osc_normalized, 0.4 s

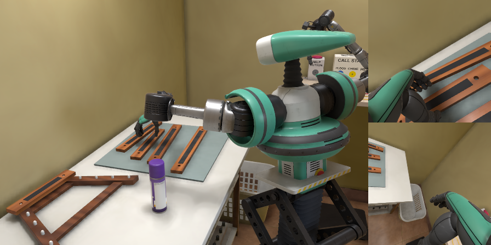R 366 -371 380, 0 0 -100, 100 0 0, 96, tips 15 -12 123, 21 106 124, 4 106 125, -13 107 122, -28 104 102. L 650 306 64, 9 -6 -99, -71 -70 -3, 58, tips 15 -11 124, 21 -83 125, 4 -84 126, -12 -84 121, -28 -86 109. Base. Camera -752 877 698, 82 -45 -36, -49 -87 -3

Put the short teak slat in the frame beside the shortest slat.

[0.000, 0.000, 0.000, 0.000, 0.000, 0.000, -1.00, 0.000, 0.000, 0.000, 0.000, 0.000, 0.000, 0.000, 0.000, 0.000, 0.000, 0.000, 0.000, 0.000, 0.000, 0.000, -0.006, 0.008, -0.191, -0.009, 0.009, 0.013, -0.13, -0.001, -0.021, 0.000, 0.000, 0.018, 0.000, -0.002, 0.017, -0.005, 0.000, 0.019, 0.000, -0.001, 0.016, 0.000, 0.000, 0.000, 0.000]
